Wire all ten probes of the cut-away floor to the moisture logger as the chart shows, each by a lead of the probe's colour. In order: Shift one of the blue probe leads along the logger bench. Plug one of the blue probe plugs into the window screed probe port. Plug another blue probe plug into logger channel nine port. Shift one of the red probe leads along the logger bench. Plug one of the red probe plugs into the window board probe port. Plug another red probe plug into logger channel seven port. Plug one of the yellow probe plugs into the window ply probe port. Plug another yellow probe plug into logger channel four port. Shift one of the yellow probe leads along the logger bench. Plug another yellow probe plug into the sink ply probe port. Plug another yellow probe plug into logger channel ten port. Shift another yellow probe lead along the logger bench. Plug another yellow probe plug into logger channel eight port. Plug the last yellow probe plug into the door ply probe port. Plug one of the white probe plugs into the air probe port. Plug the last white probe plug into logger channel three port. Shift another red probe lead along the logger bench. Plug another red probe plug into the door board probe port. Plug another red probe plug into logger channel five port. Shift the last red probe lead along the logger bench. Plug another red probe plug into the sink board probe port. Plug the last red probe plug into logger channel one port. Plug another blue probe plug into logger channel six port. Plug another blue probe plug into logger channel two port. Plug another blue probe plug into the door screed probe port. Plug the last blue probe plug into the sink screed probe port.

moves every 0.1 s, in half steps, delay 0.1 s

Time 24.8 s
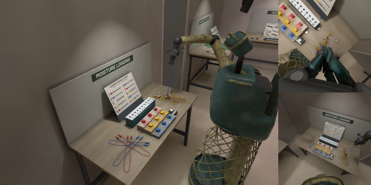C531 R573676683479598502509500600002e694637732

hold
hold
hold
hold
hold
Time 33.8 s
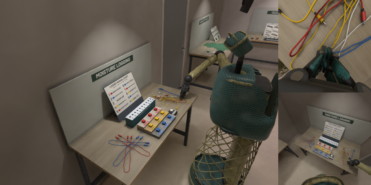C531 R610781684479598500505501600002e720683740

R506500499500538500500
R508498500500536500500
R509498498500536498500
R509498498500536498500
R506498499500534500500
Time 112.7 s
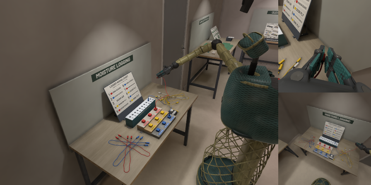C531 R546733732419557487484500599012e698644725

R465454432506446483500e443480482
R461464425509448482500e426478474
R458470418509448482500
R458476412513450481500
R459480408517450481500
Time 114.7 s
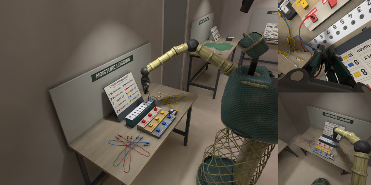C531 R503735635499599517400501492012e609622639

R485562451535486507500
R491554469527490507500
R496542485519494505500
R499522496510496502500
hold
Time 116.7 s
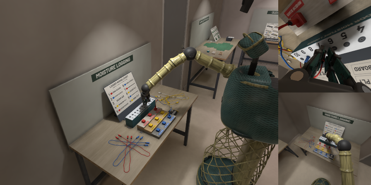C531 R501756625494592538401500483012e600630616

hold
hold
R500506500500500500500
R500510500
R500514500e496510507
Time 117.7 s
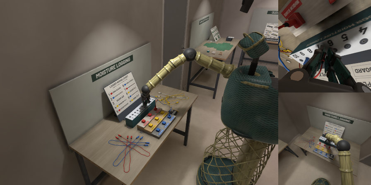C531 R501759625493592540401500483012e599632615

R500518500
hold
hold
R500508500
R500500500
R500498500
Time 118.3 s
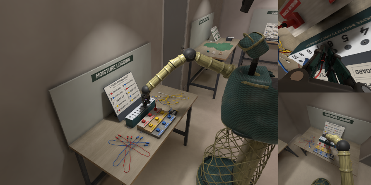C531 R501759625493592540401500483012e599632615

R500498500498500500515
hold
hold
hold
R502496499
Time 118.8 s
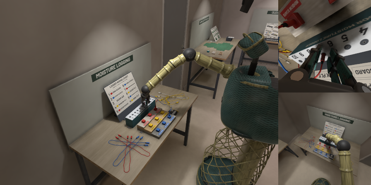C531 R501759625494592539401500483027e599632616

R503478495
R506454491498498500500
R517428490492490498500e530446530
R526410494486480497500e547430561
R541408510481470493500e560426591
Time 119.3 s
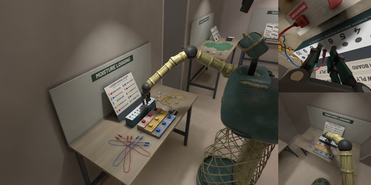C531 R503747623492593535402500478027e606620621

R554418521476464490525e567436615
R569436531474462490500e573450631
R581456540474462488500e574470637
R588468544477460484500e572490637
R590478546478460482500e569506632
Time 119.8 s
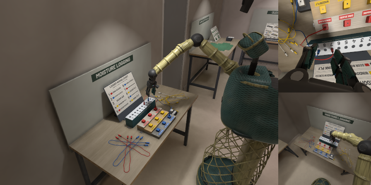C531 R521729630493599511416500446052e626608654

R592484547478460480500e565516623
R593488549480460479500e561524612
R595492550481458475500e556530598
R595498550482458473500e548534584
R591506549484458471500e538536571
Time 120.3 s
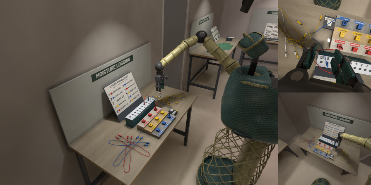C531 R547725642511599493443500418052e644613682

R591518549487456470500e527538558
R587534548489454469500e512540542
R580548544491454469500e499542531
R571562540495456468500e479546518
R561572535498456467500e464546504
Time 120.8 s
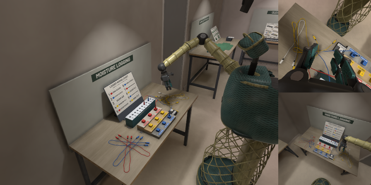C531 R570733654540591492481500402052e647624693

R553584529500456467500e449548490
R544590523504456468500e439554481
R537594519506454468500e429558470
R531598516508454469500e423560461
R524594512511458472500e425560455
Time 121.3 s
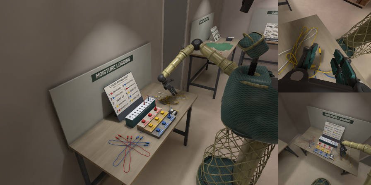C531 R583756661564576515522500403052e630638688

R517584508510464476500e433558455
R511564505508472483500e448546461
R508546502507480489500e464532471
R506524499505488495500
R502508499502496499500
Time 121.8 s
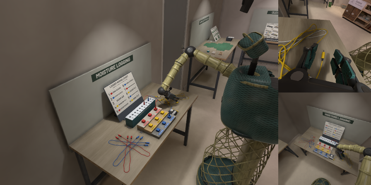C531 R587774663569562537547500412052e618649680

hold
hold
R515514506498498500472
R526530510498496500500
R526536510500496500500
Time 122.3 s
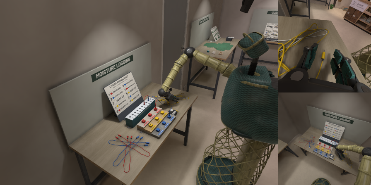C531 R589777664569562538549500413036e618650681

R517532508500496500500
R510526502e497522505
R502518499
R500508500
R500506500500500500476
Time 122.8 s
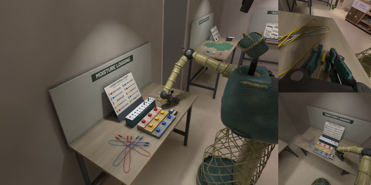C531 R592783665568562540551500414024e618653681

hold
hold
R502506500
hold
hold
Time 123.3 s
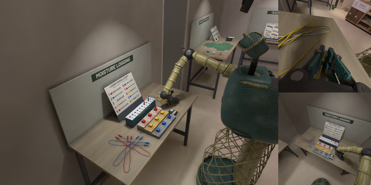C531 R592783665568561540551500414012e617654681

R502482500
R500456498497502503500
R500424498490504516500e555432536
R503404497482506531500e594414564
R503396495476510541500e623410577
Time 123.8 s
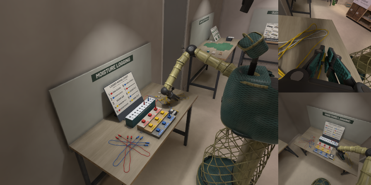C531 R592768665560572534549500413012e629640688

R502398492475514545500e637422579
R495398486475518545500e641436573
R489398477477520546500e635450564
R477408459478524546500e612464546
R460422443480526547500e580474526
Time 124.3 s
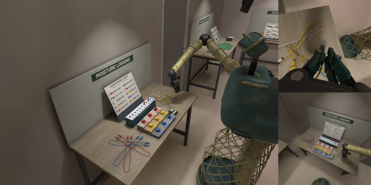C531 R590742659525596509534500406012e664623704

R446444427485528544500e541478508
R438464417488530542500e509478490
R433482412491532539500e480474472
R433492410493532535500e459468455
R431502409496534532500e441462436
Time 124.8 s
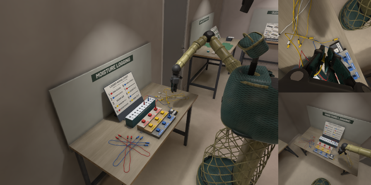C531 R573733638489599499506500400012e664616699

R431510409499536531500e429458419
R433520412502536527500e417460402
R436528415502538525500e408466387
R439542421503540521500e401480381
R444554427504540517500e397500380
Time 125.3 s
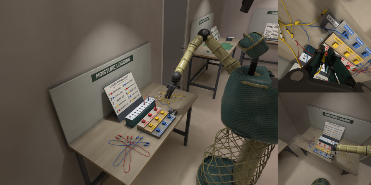C531 R555739615467594510471500404012e640607672

R453566439504538515500e404518394
R465570457505536512500e416532412
R480560472504530509500e437534435
R490544483502522507500e457528457
R496524493501512502500e477516478
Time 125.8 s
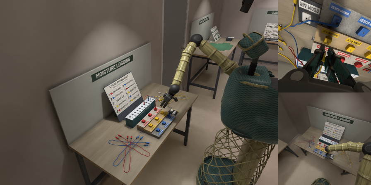C531 R546755605464590524444499417012e620613652

Re492506492
hold
hold
hold
R503506497505500505500
R507510496508500510500
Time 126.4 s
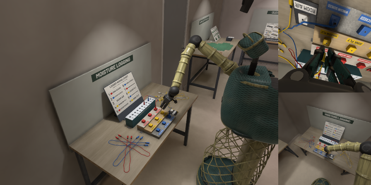C531 R546756605463590525442499418012e619614650

R508512494509500513500
R510510492509500513500
R510510492509500513500
R510510492509500513500
R508514494509500513500
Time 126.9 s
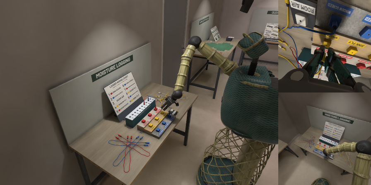C531 R548759603454582533443500418012e615615642

R506518493508500510500
R505520495504500507500
R502516499501500502500
R500512500
R500508500
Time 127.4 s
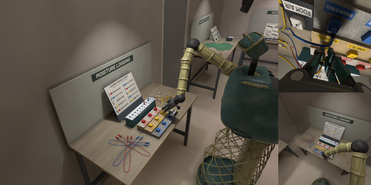C531 R549764602448578536442500418012e611618639

R500508498
R500508498
hold
hold
R502502500
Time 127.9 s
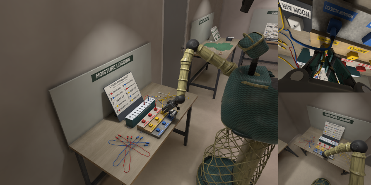C531 R549765602448577536443500418012e611619639

hold
R502502500
R502506500
R502510500
R502514500
R502516500
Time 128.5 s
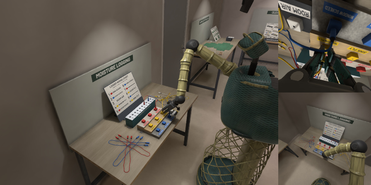C531 R549766602448577536443500418012e610621639

R502514500
R502516500
R500522502
R500524502
R501522502
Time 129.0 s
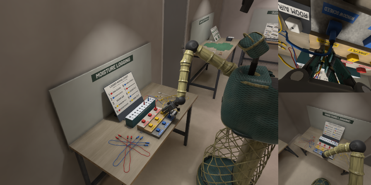C531 R549768602447576537443500418012e608622638

hold
hold
hold
hold
R502506500
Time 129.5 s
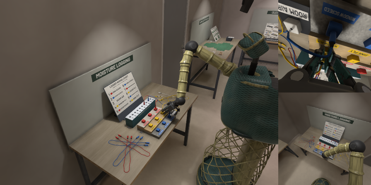C531 R549769602447576537443500418012e608623638

R502500500
hold
R502500500499500498515
hold
hold
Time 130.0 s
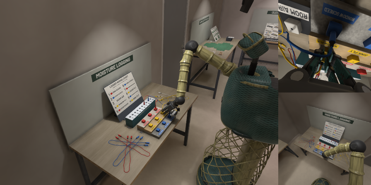C531 R550769602448578536443500418026e609622639

hold
R500494498
R507478496
R516456492499500498500
R521432491489502485500
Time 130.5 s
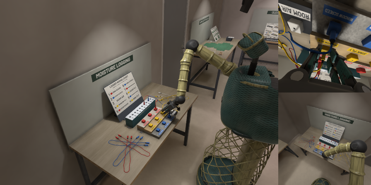C531 R551764601449578536443500418027e612617639

R522420493480502471500e566434551
R517420498474502463500e566452574
R510426502471504460514e559482595
R507426506470504456500e550516615
R507422512466504453500e544544626
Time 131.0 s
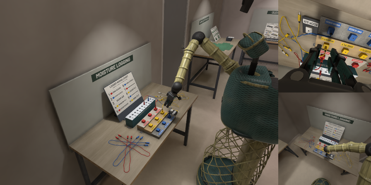C531 R556743600479596516440501420041e629608659

R514424526464506452500e539560627
R524430539464506452500e538566616
R533446551464506454500e537570604
R541462559464508454500e537574595
R548482567462510454500e536580589
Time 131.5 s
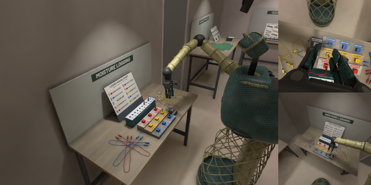C531 R563725611521596483435500424041e640625689

R550500574462512454500e537586585
R549530571461512456500e533596578
R542562564461514458500e519608564
R532586553462516462500e513614555
R522598544465518467500e506616543
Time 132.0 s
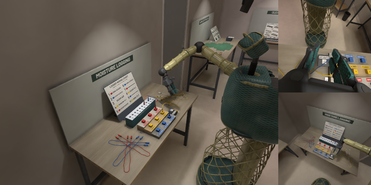C531 R575736628548570446426499433041e649651708

R518604535468520472500e506614534
R516606527471520474500e506608526
R511600521476520482500e509596521
R508592516481520487500e509580514
R507574512488516491500e510562511
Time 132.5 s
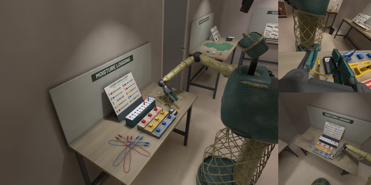C531 R579763635547542422415500448041e651678715

R506554508493512494500e510548509
R503530503497508497500e509530506
R500512500498504500500e505512503
Re502498500
R500498498
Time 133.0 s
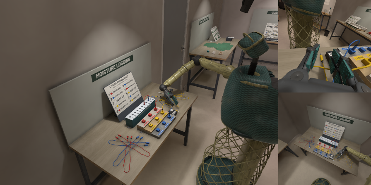C531 R580771637543537418411500454041e652685716

R500500498500500500479
R506506491500494500500
R513516481500484500500
R518520469500478500500
R520520468502476500500
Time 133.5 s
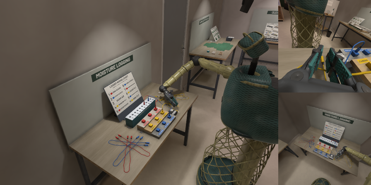C531 R582774633551537422416500445020e647686714

R516522475502480500500
R507526487500490500500
R499526494
R497520495e497518497
R495514495
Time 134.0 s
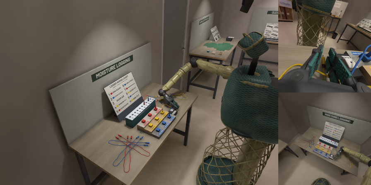C531 R584780629558537428422500438020e642690710

R497512497
R499512498
R500514498
R500508500
R500504500
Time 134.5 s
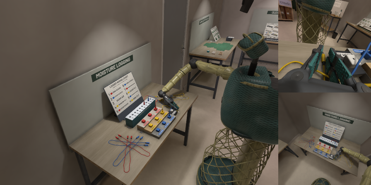C531 R583783629558538428422500438020e641692709

R500502498500500500480
hold
hold
hold
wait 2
R500478500
